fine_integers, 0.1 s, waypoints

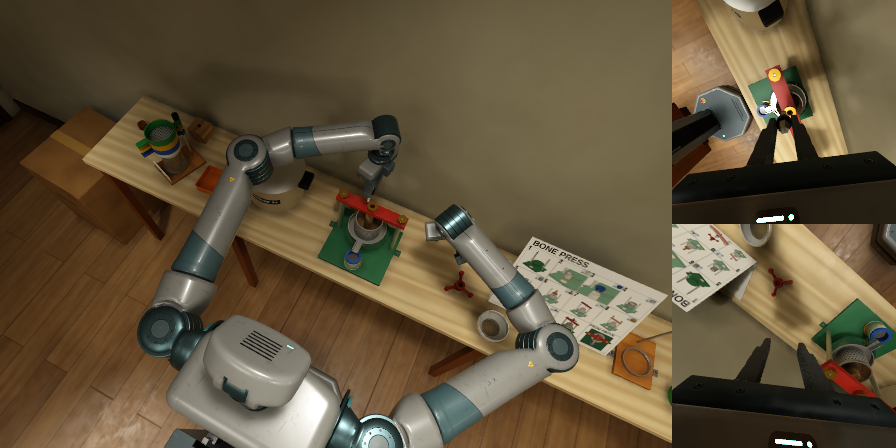R 687 -232 319, 38 -8 -92, -44 86 -26, 50. L 703 32 361, -1 1 -100, 98 -22 -1, 27. Base. Camera 44 -126 1411, 42 17 -89, 45 -89 5
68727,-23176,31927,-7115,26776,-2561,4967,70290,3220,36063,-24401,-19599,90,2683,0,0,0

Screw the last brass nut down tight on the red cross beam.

67830,-27371,32501,-13660,23440,-4839,4967,71310,1642,33991,-24175,-19943,-5,1994,-7,-56,-1
